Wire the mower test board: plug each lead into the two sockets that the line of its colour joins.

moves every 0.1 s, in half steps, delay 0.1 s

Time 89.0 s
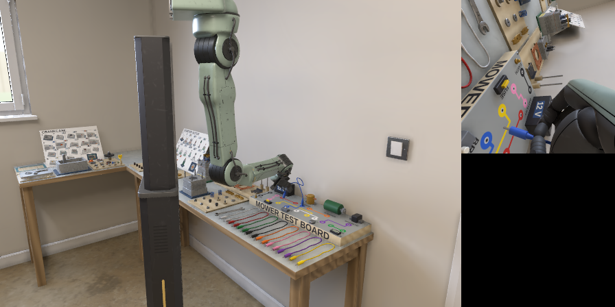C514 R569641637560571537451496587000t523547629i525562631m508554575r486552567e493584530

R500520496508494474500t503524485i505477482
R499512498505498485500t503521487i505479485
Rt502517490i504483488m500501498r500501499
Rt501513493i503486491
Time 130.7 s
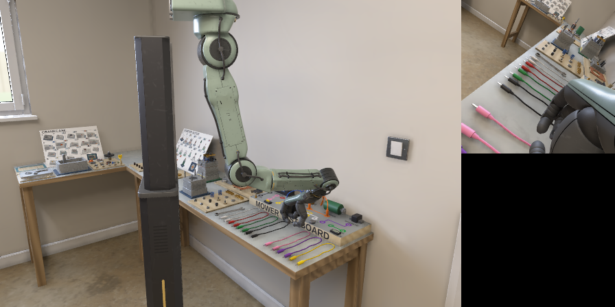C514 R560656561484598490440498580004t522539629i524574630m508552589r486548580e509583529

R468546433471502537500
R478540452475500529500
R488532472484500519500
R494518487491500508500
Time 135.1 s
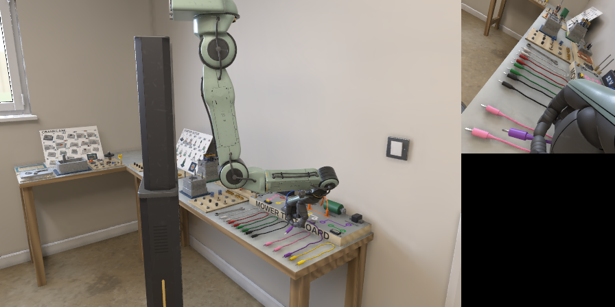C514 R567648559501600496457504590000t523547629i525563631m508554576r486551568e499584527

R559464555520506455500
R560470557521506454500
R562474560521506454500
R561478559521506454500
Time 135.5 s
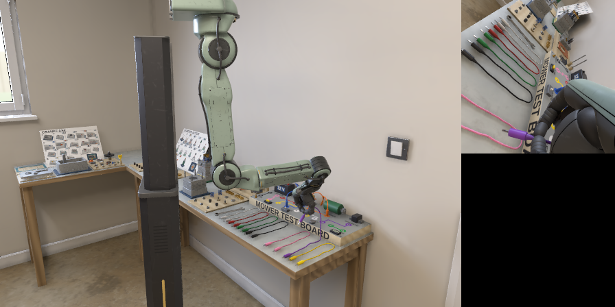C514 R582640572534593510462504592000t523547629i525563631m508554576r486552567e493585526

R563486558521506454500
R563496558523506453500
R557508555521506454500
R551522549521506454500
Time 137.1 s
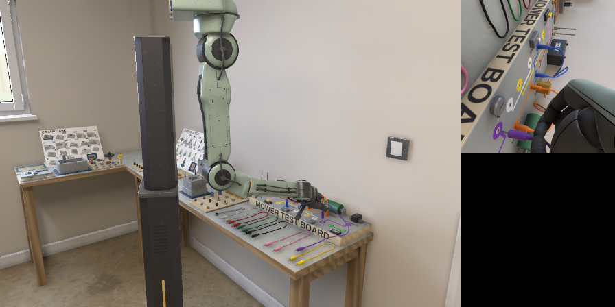C514 R602646592580555523472500596000t523547629i525563631m508554576r486552567e489585526

R500508500
R500510500
R500510500
R500506500t503523485i505478483m500500499
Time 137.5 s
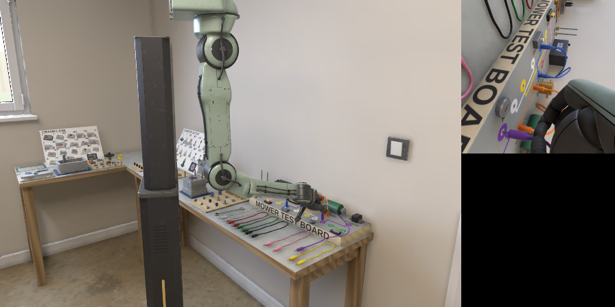C514 R602648592580555523472500596000t523547629i525563631m508554576r486552567e490585526

Ri505477483
Rt504525484i506476482
hold
R500504500
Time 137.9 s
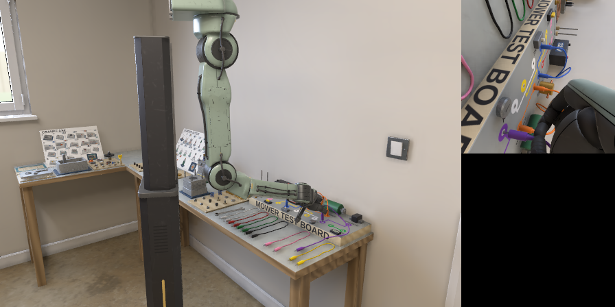C514 R602648592580555523472500596000t522547629i525563631m508554575r486552567e490585526

hold
Rt504525483
hold
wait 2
Ri506476482
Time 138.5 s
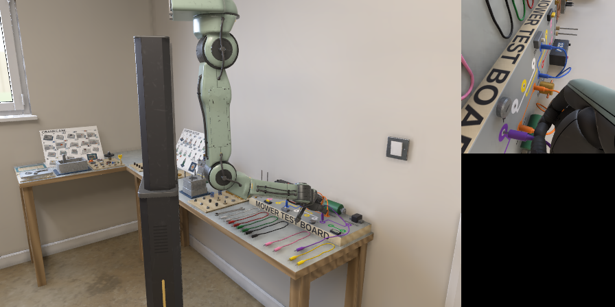C514 R602648592580555523472500596000t522547629i525563631m508554575r486552567e490585526

R503504498
R507508496
R507518496
R502528496
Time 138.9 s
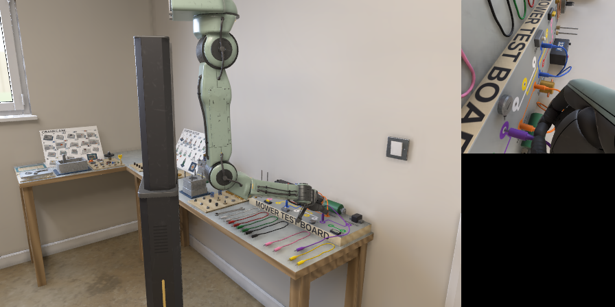C514 R603649591580554524472500596000t522547629i525563631m508554575r486552567e491585526

R500532496
R497538495
R495540496
R498530497
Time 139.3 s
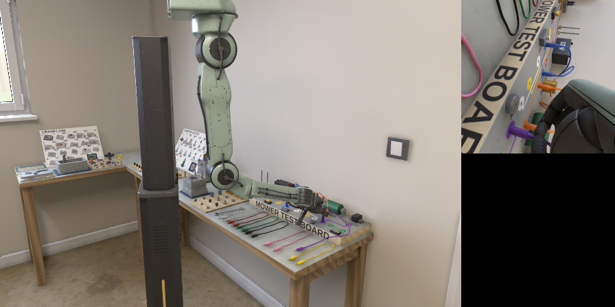C514 R604650591581554524472500596000t522547628i525563630m508554575r486552567e493585527

R497522499
R497514499
R497506502
R497500502
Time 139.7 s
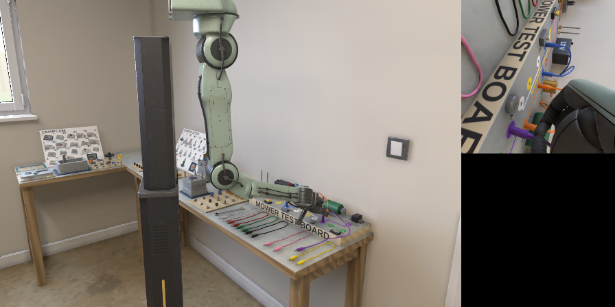C514 R603650591580555523472500596000t522547629i525563631m508554575r486552567e492585526

R498498501m500500501
hold
Rt504522486i505479485m500501500r500501499
R500500500t503518489i504483488m500501498r500501498
Rt502515491i503485490
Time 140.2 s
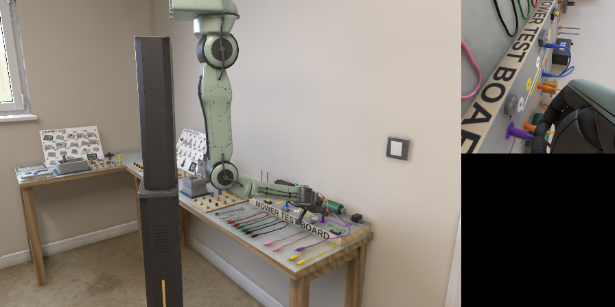C514 R603650591580555523472500596000t522547629i525563631m508555574r486552566e491585526

R498500501t501510493i502490493m500499502r500499502
R497500499t500501497i500502497m500499507r500498506
R495500499t500494499i499510499m500499510r500498509
R492500498t500493500i498510500
R482496494t500493501i498508501m500500507r500499507
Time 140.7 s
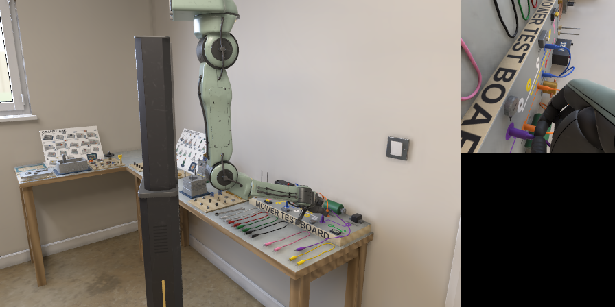C514 R602650591580555523472500596000t523544627i525569630m508553583r486550573e490585526

R471494492499498503500i499503501m500499506r500498505
R469488488497496514500
R472482484492496526500t500500501i500499500
R470482474486496539500r500500501
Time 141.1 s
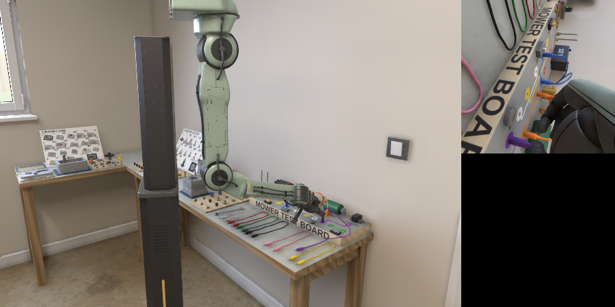C514 R596648589576561524470500595005t522539628i524574631m508552589r486548579e486585525

R467488461482496548500t500501500
R469494453481496549500
R473498448479496550500
R475504447480496552500
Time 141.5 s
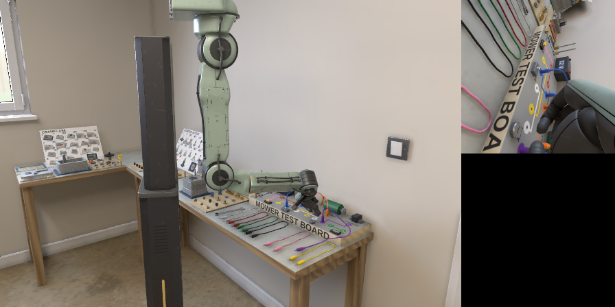C514 R588647580550585517466501594004t522539629i524573631m508552589r486548580e491585526

R478508445480496552500
R480512444479496550500
R483514445479496550500
R485516444478496553500
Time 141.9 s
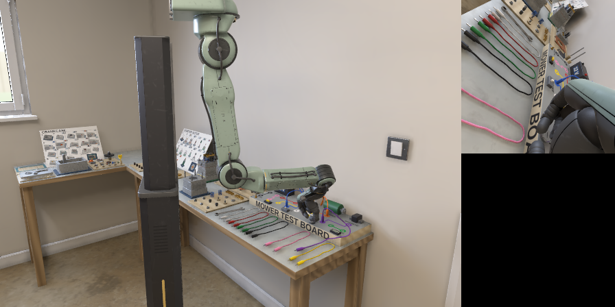C514 R581650567515599504463502593004t522539629i524573631m508552589r486548580e506583528

R485516444480494552500
R488516449480494547500
R490514457480496545500
R491510466485498537500
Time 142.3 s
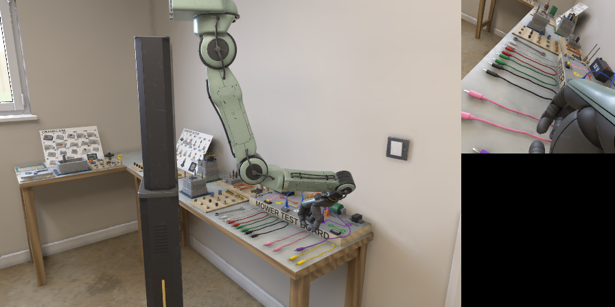C514 R576654555478597489459501591004t522539629i524573631m508552589r486548580e525578528

R494508475489498528500
R497504488492498517500
R500500496
hold
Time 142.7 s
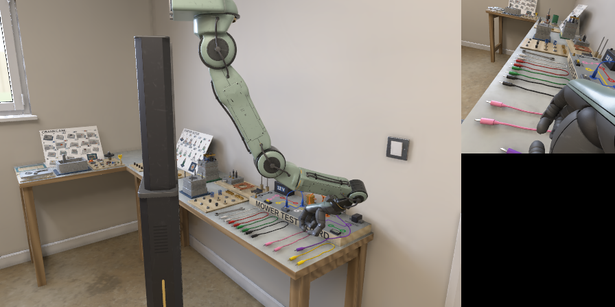C514 R574655550461590482458500591004t522539629i524573631m508552589r486548580e533574529

hold
hold
R500508500
R500522500e500518500
